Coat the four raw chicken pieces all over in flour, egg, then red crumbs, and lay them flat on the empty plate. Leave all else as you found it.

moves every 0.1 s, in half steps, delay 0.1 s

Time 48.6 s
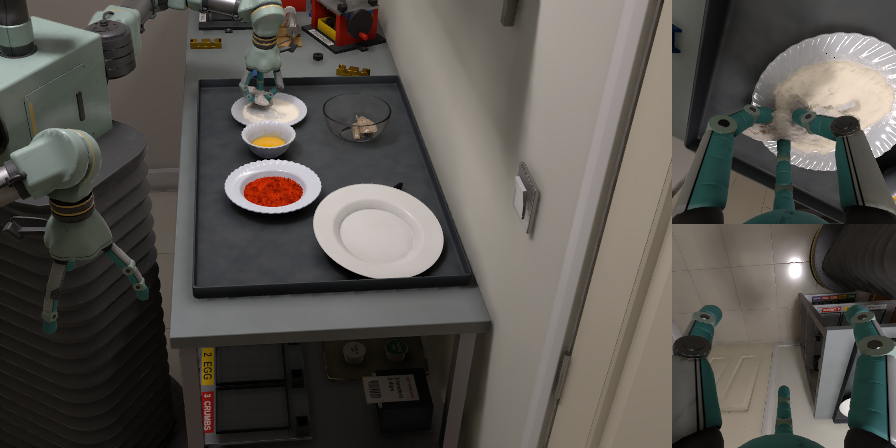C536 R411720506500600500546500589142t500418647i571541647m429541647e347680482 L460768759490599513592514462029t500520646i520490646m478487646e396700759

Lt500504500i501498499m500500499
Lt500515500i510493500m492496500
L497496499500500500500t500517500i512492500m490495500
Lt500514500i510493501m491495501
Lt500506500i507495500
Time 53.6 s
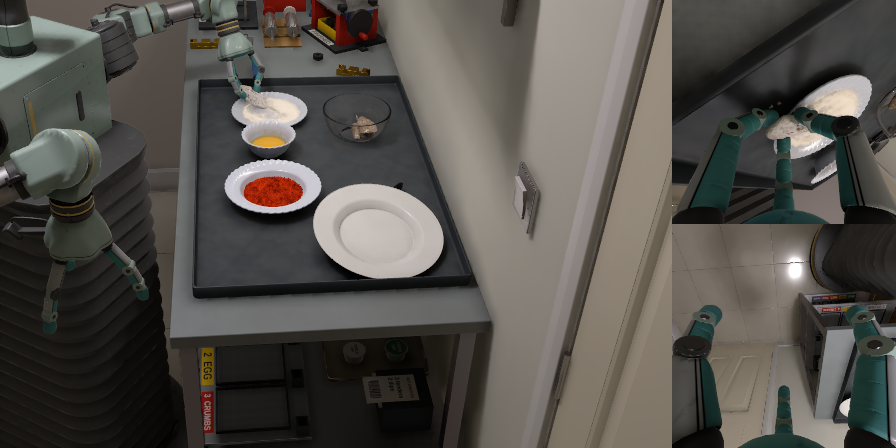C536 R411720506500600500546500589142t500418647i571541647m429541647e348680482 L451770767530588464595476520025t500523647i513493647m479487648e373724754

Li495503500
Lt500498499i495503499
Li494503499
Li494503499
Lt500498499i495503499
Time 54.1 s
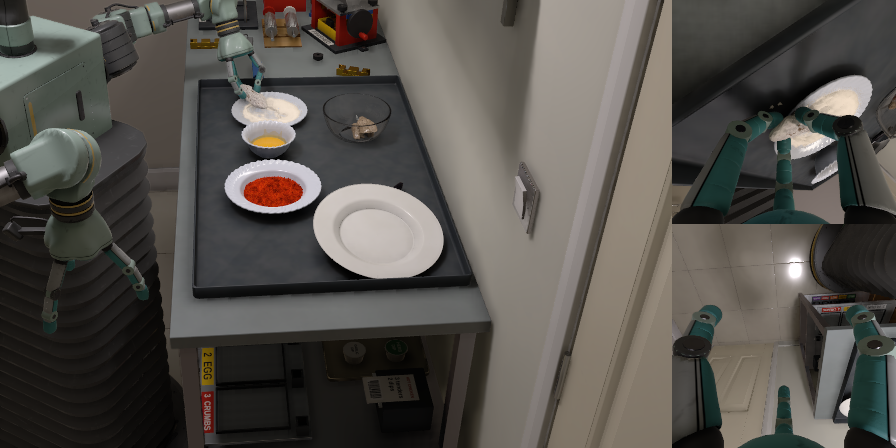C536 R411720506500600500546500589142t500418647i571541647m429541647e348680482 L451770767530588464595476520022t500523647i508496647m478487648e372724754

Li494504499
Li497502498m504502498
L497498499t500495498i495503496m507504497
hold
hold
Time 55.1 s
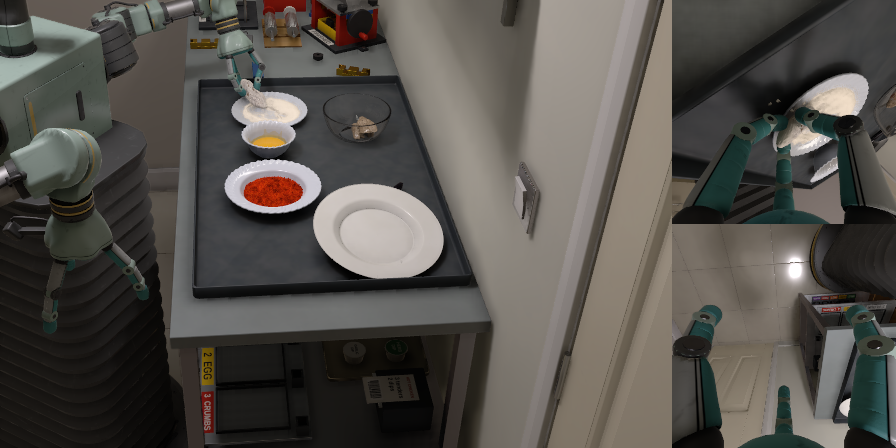C536 R411720506500600500546500589142t500418647i571541647m429541647e348680482 L451768767530588464595476520017t500523647i503499645m479488647e372723754

L527442487552514529500e542420524
L540452482575520542500e572400526
L550460479591524550500e605384524
Re500500500 L554466478599526555500e640376514
L553470476601526555500e664386498
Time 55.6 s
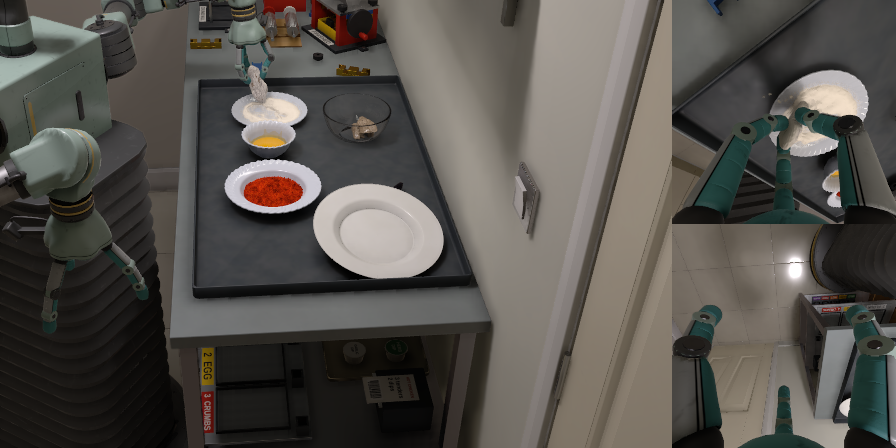C536 R411720506500600500546500589142t500418647i571541647m429541647e348680482 L456757766508600496600492505017t500523646i502499645m480488647e382706759

L547476478587524547500
L538484481572520537500
L528488484559516531500
L525494479547512526500
L523506469536510520500
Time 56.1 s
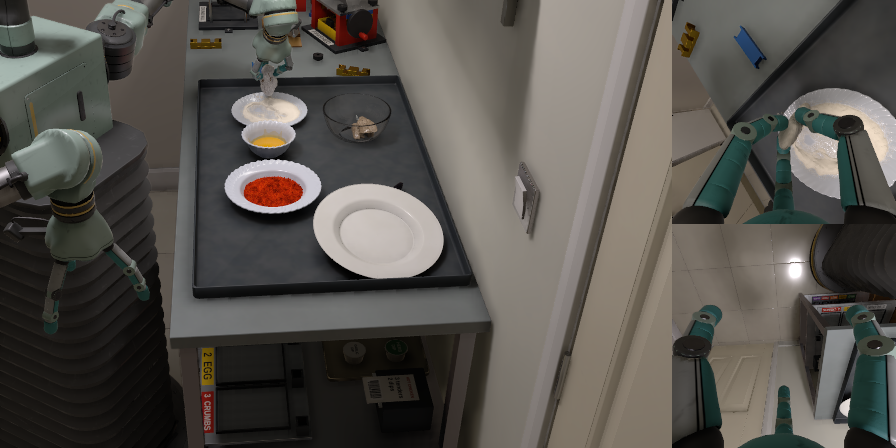C536 R411720506500600500546500589142t500418647i571541647m429541647e347680482 L465753764482583553597525494017t500523646i502499645m480488647e410689757

L523522456523506513500
L521536444
L518544441
L516548446
L512552454
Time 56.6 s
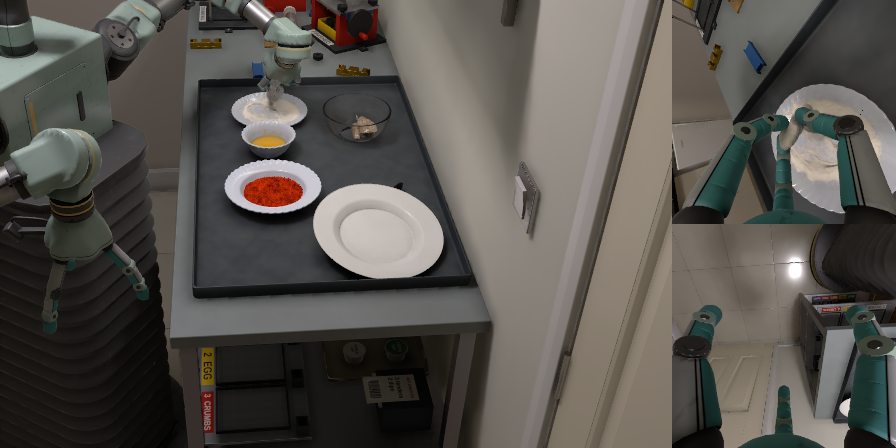C536 R411720506500600500546500589142t500418647i571541647m429541647e347680482 L470757756478571567594535495016t500523646i502499645m480488647e427689751

L510554461
L508550468
L506540475t500496499
L503524484t500497499i501499501m503503499
L499510492t500503500i512493503m498500500
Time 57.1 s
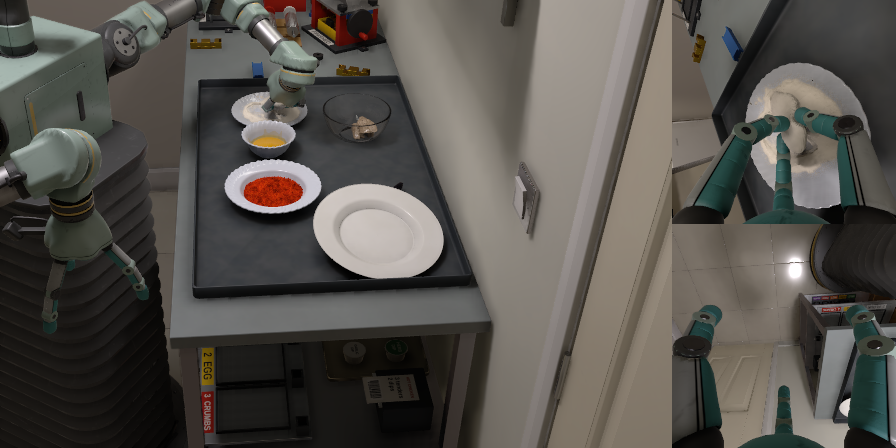C536 R411720506500600500546500589142t500418647i571541647m429541647e347680482 L472767748477571567594535495015t500522646i501500644m480488647e435695747

L497498497t500509500i524486503m493497500
Lt500510500i526485502m491496500
Lt500509500m492496500
L498496501t500504500i510494500
Lm498499500
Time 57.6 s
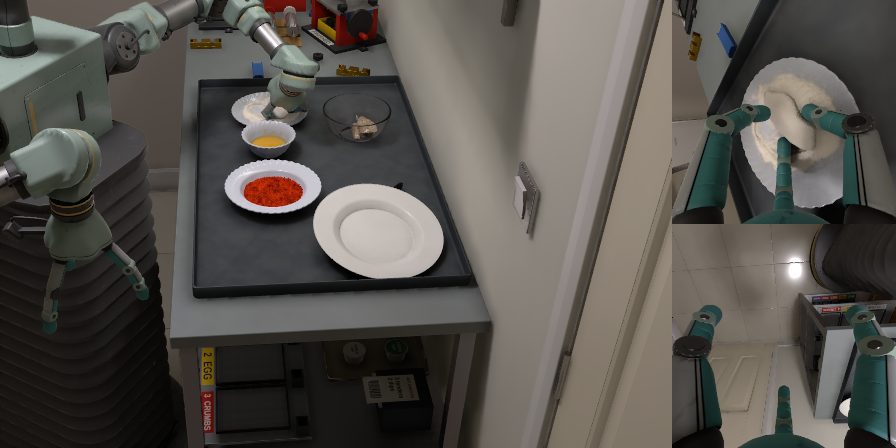C536 R411720506500600500546500589142t500418647i571541647m429541647e347680482 L472769747478571567594535495047t500533647i525486647m472484647e436696747

hold
hold
hold
L496484501495500497500t500504500i503498500m497498500
L494470502488500496500t500507500i506496500m494497500
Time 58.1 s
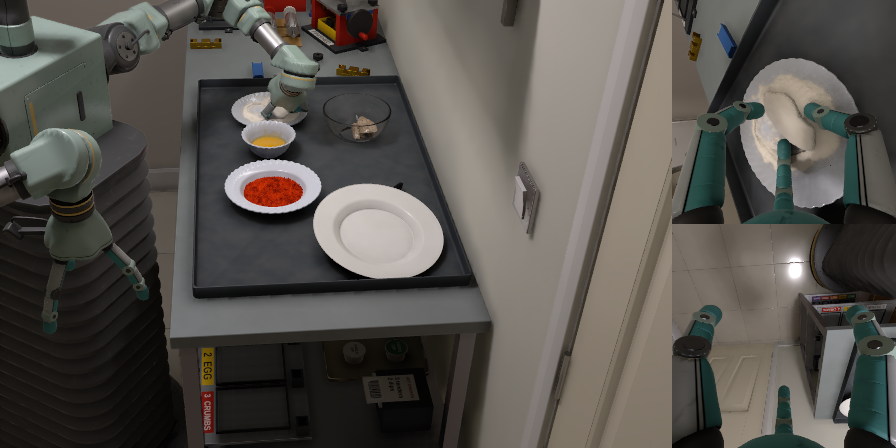C536 R411720506500600500546500589142t500418647i571541647m429541647e347680482 L473769747478571567594535495052t500534647i530483647m470483647e436696747

L490456501469500489500
L484454501450500483500e423402528
L477458501428500475500e386398536
L471466501409500467500e351422541
L471476501406498466500
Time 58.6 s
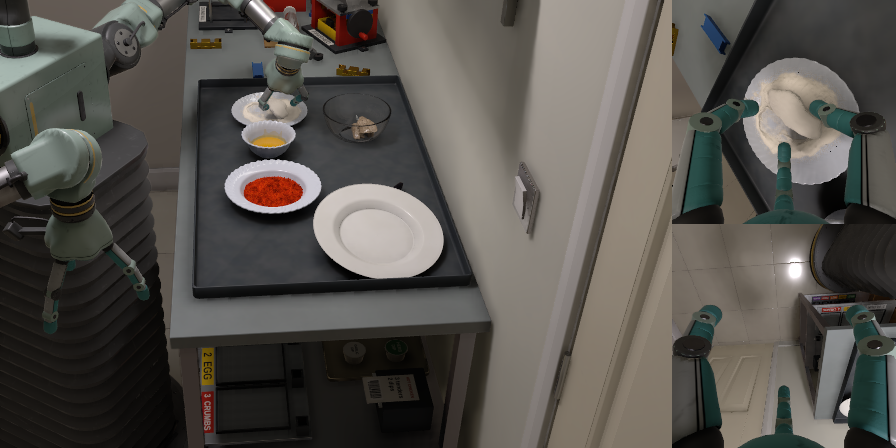C536 R411720506500600500546500589142t500418647i571541647m429541647e347680482 L471762747484585549596526487066t500541647i535480647m464480647e426681750

L477484499418498470500
L487490498442498479500
L495494497468500487500
hold
hold
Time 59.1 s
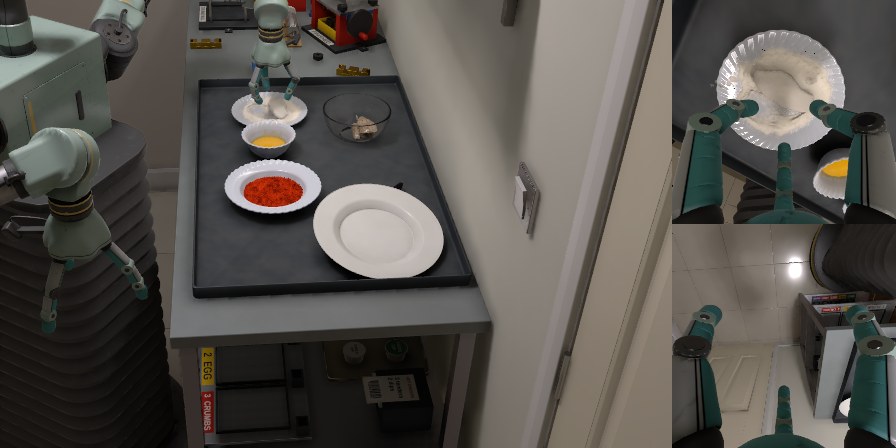C536 R411720506500600500546500589142t500418647i571541647m429541647e347680482 L468760746500600502598501481066t500541647i535479647m464480647e403676756

hold
hold
L502502506500516500500
L513510513500534500500
L524522521502562499500
